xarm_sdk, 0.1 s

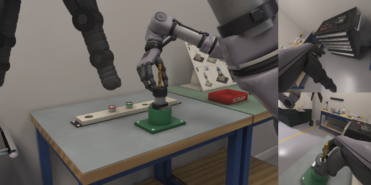R 478 -376 147, -35 24 -91, 57 82 0, 57, tips 15 11 125, 24 82 126, 5 83 125, -11 40 66, -27 37 60. L 560 272 291, 0 0 -100, -100 0 0, 96, tips 15 12 123, 26 -105 124, 5 -106 125, -16 -106 122, -40 -102 103. Base. Camera 451 490 330, 11 -97 -23, -99 -11 -2
right.set_servo_cartesian([477.7, -376.1, 147.2, 179.8, -25.0, 145.3])
right.set_gripper_position(502)
right.move_thumb(14.8, 10.9, 124.5)
right.move_index(23.7, 82.3, 125.7)
right.move_middle(5.0, 82.7, 125.3)
right.move_ring(-11.3, 39.8, 66.2)
right.move_little(-27.0, 37.4, 59.6)
left.set_servo_cartesian([560.0, 271.5, 291.1, 180.0, 0.0, -90.0])
left.set_gripper_position(850)
left.move_thumb(15.0, 12.0, 123.1)
left.move_index(25.9, -105.4, 124.4)
left.move_middle(5.0, -106.2, 125.3)
left.move_ring(-16.1, -106.3, 121.7)
left.move_little(-39.7, -102.0, 103.2)
base.move(0.0, 0.0, 0.0)

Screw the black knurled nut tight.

right.set_servo_cartesian([477.7, -376.2, 135.2, 179.9, -24.9, 145.1])
right.set_gripper_position(505)
right.move_thumb(14.7, 11.0, 124.5)
right.move_index(23.8, 82.5, 125.7)
right.move_middle(5.0, 82.9, 125.3)
right.move_ring(-11.3, 39.8, 66.3)
right.move_little(-27.0, 37.4, 59.7)
left.set_servo_cartesian([560.2, 271.8, 291.3, 180.0, 0.0, -90.0])
base.move(0.1, -0.2, 0.0)
